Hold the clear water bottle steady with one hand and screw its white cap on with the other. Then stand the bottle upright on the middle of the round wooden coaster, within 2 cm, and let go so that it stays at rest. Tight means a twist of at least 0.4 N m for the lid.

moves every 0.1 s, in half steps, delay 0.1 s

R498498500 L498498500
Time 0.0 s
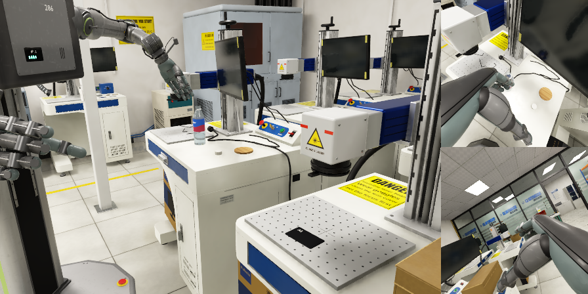C517 R441533362597524500510457410114t518487647i525624648m505625649r485625645l467623622e303548381 L460547623546578457483460410114t518513647i525376648m505376649r485375645l467377622e382478688

hold
Li501500500r500512501l500503501
Li502500500m501500500r500549492l502526508
Li503500500m502500500r502569465l507563495
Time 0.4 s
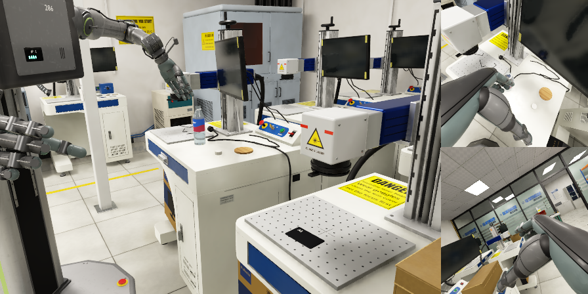C517 R441533362597524500510457410114t518487647i525624648m505625649r485625645l467623622e303548381 L460547623546578457483460410114t518513647i526376649m505376649r485384646l467381624e382478688

Lm502500500r503557438l509570461
Lm502500500r503525446l506543446
Lr501504472l501510459
Ll500499485
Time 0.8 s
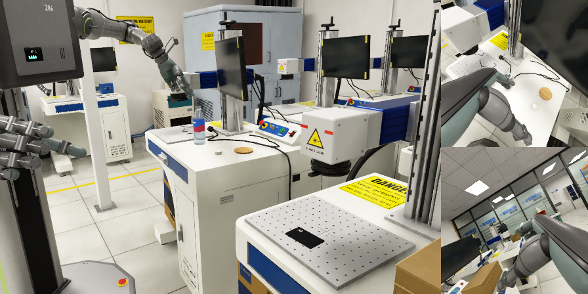C517 R441533362597524500510457410114t518487647i525624648m505625649r485625645l467623622e303548381 L460547623546578457483460410114t518513647i528376648m507376649r488453586l475455589e382478688

Li500501500l500499494
L496502499495498503500t500497501i500506501m500504500
L493510496488492506500t500493501i500509501m500507500
L489518493479486512500t500490501i500510500m500510500
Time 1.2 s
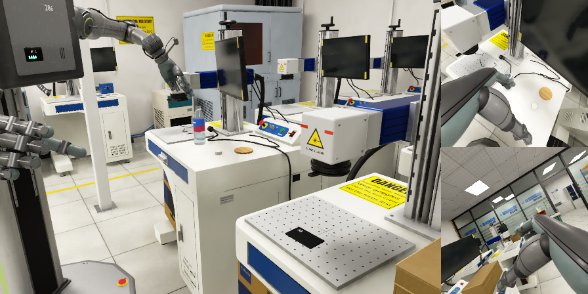C517 R441533362597524500510457410114t518487647i525624648m505625649r485625645l467623622e303548381 L460547623546578457483460410114t518512647i528379649m508377649r488452579l474454572e382478688

L486524489472480516500t500490500i500510500m500510500
L487526487467476519500t500490500i500510500m500510500
L485524484465472521500t500490500i500510500m500510500
L487522485463470520500t500489500i500510500m500511500
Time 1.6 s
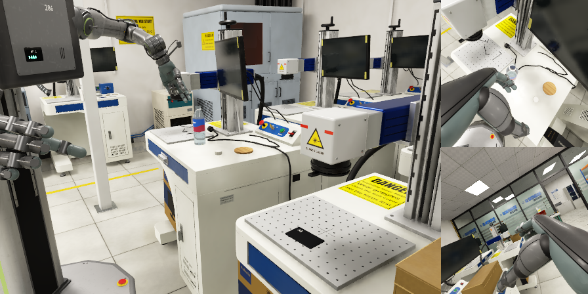C517 R441533362597524500510457410114t518487647i525624648m505625649r485625645l467623622e303548380 L458551621544574450497445416087t518498648i528395649m508391649r488452579l474454572e381478688

L487520483463470520500t500489500i500509500m500511500
L487518483463468520500t500491500i500504500m500505500
L487516483463468518500t500497500i500503500m500505500
L489512483463468518500t500497500
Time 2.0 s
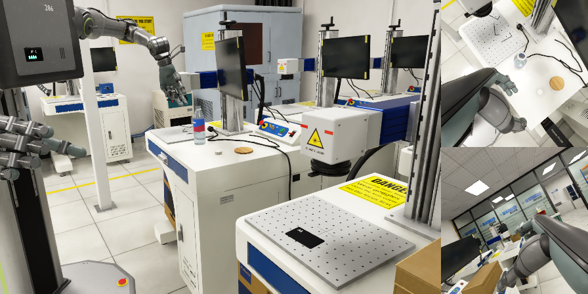C517 R441533362597524500510457410114t518487647i525624648m505625649r485625645l467623622e303548380 L456554618546568443517430431064t518485648i528404649m508402649r488452579l474454572e381477688

L490510481463468518500t500494499i500505499m500504499r500500498l501500498
L492508482465468519500t499500500i500501500m500501500r500500499l501500499
L492508482465466519500t500501500i500499500
L492508482465466519500t500502500r500500501
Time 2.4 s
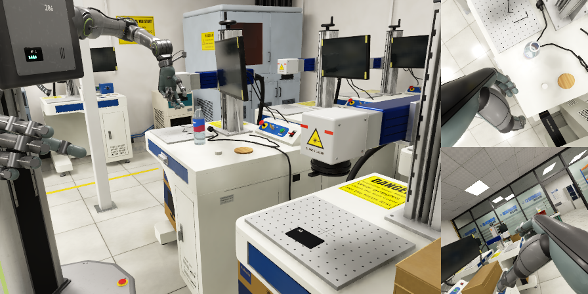C517 R441533362597524500510457410114t518487647i525624648m505625649r485625645l467623622e303548380 L455556615549562439534422448057t518481648i528407649m508406649r488452578l475454570e381476688

L490508479465466517500
L492506482465466517500
L490506479465464517500
L492506482465464519500
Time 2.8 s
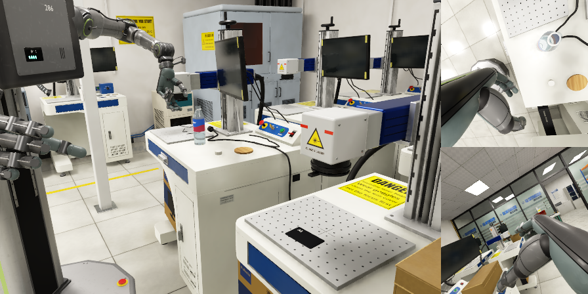C517 R441533362597524500510457410114t518487647i525624648m505625649r485625645l467623622e303548380 L455557612555555438550418471060t518483648i528405649m508405649r488452578l475454571e379477688

L490506481465464519500
L490506481467466519500
L490506481467466517500
L489508483467466517500
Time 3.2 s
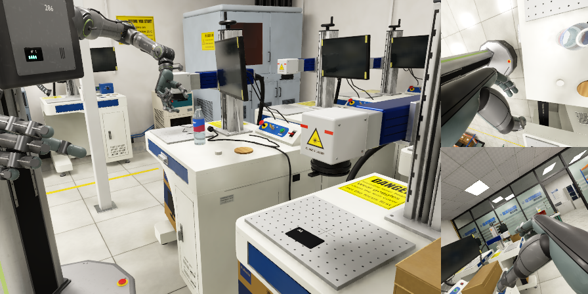C517 R441533362597524500510457410114t518487647i525624648m505625649r485625645l467623622e303548380 L454558609563549440562422501060t518483648i528405649m508405649r488452578l475454571e377479688

L487508483465464517500
L487508485465466519500
L486508482465466519500
L485510484465466519500
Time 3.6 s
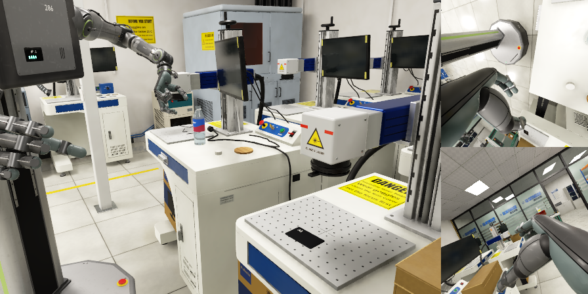C517 R441533362597524500510457410114t518487647i525624648m505625649r485625645l467623622e303548380 L453559606569545444567431528060t518483648i528405649m508405649r488452578l475454571e373483689

L485510484465464517500
L485510486467464517500
L483510486467464517500
L481510485465466519500
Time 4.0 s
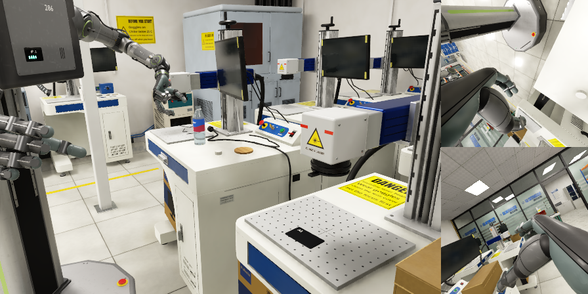C517 R441533362597524500510457410114t518487647i525624648m505625649r485625645l467623622e303548380 L451561604575543449566444550060t518483648i528405649m508405649r488452578l475454571e367488688

L481510485465466517500
L480512487465464517500
L480510487465464517500
L480510489465464517500
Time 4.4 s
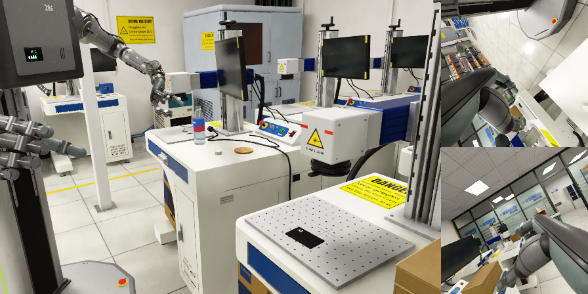C517 R441533362597524500510457410114t518487647i525624648m505625649r485625645l467623622e304548381 L449563602580542456559462571060t518483648i528405649m508405649r488452578l475454571e360495687

L481510492466464515500
L481510492466464515500
L483510494466462515500
L483510494466462513500
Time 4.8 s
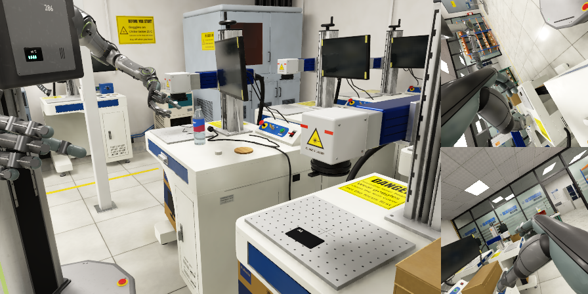C517 R441533362597524500510457410114t518487647i525624648m505625649r485625645l467623622e304548381 L446565601584542465545481587060t518483648i528405649m508405649r488452578l475454571e351502685

L484510496468462513500
L486510499468462513500
L489510502468462513500
L491510504469460511500
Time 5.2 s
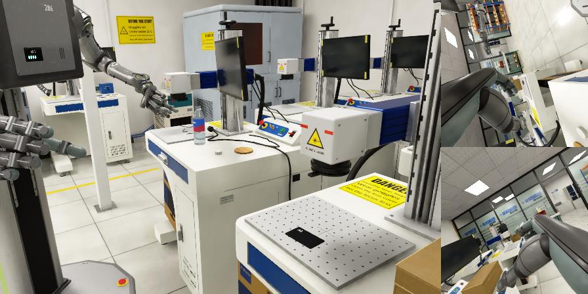C517 R441533362597524500510457410114t518487647i525624648m505625649r485625645l467623622e304548381 L444566601587543476527501596060t518483648i528405649m508405649r488452578l475454571e341510681

L494510507469460511500
L496510509469458509500
L499512512469458509500
L503514515471458510500
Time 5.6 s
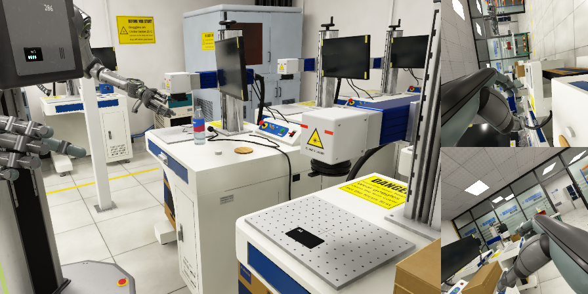C517 R441533362597524500510457410114t518487647i525624648m505625649r485625645l467623622e304548381 L443569603588547489501521598060t518483648i528405649m508405649r488452578l475454571e331518675

L508516518471458510500
L511520523473458512500
L515522526473456512500
L519524527473456512500
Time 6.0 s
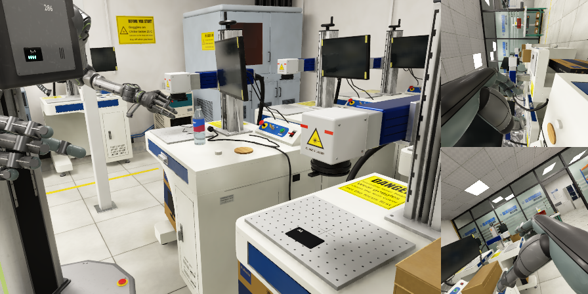C517 R441533362597524500510457410114t518487647i525624648m505625649r485625645l467623622e304548381 L445572606586551501477536591060t518483648i528405649m508405649r488452578l475454571e323526668

L523526528473456512500
L528528531474458515500
L532530532474458515500
L536530533476458517500
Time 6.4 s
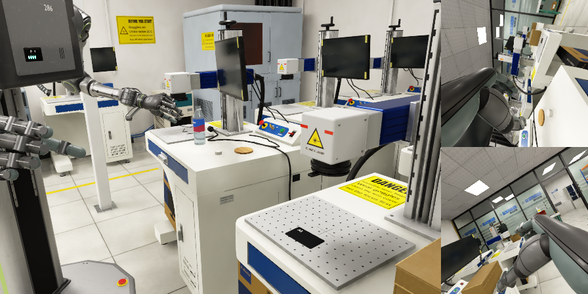C517 R441533361597524500510457410114t518487647i525624648m505625649r485625645l467623622e304548381 L448576612580559513454546576060t518483648i528405649m508405649r488452578l475454571e320534661

L542530532475458519500
L547530529475460521500
L554532526474460523500
L558532523474462525500
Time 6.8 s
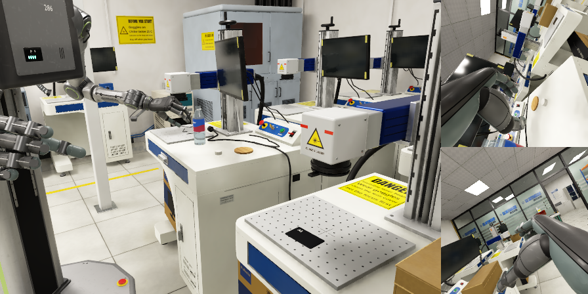C517 R441533362597524500510457410114t518487647i525624648m505625649r485625645l467623622e304548381 L454581616571568520436549559060t518483648i528405649m508405649r488452578l475454571e324542656

L564532518473464527500
L571532514475466531500
L576532509474470533500
L582532502476472536500
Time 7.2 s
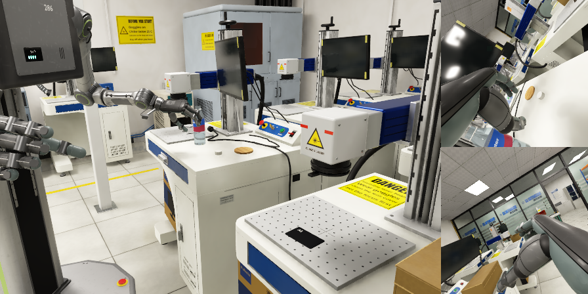C517 R441533362597524500510457410114t518487647i525624648m505625649r485625645l467623622e304548381 L463587620555580522419545537060t518483648i528405649m508405649r488452578l475454571e336549654

L585532495475474537500
L589530487475476539500
L590530481474480541500
L590530473474484541500
